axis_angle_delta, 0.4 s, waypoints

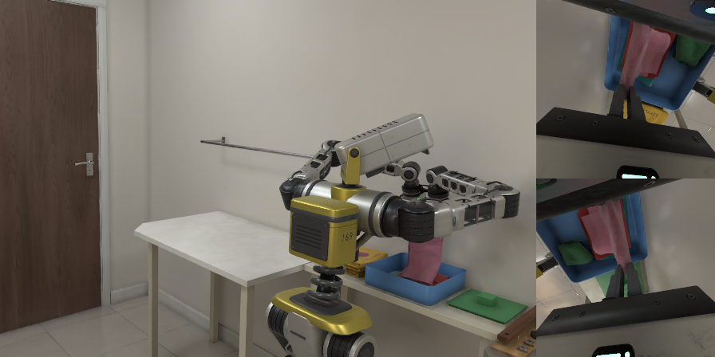R 498 -66 221, 26 0 -97, 97 -1 26, 7. L 501 37 223, 27 -1 -96, -96 1 -27, 8. Base. Camera -1080 -842 649, 68 72 -16, 73 -68 4

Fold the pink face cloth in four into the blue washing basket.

right position: 2.8 -0.1 -3.1; rotation: -0.05 -1.00 0.01 6.0; gripper: 0.6
left position: 2.8 0.1 -3.2; rotation: -0.02 -1.00 -0.01 6.1; gripper: 0.6
base: 0.0 0.0 0.0
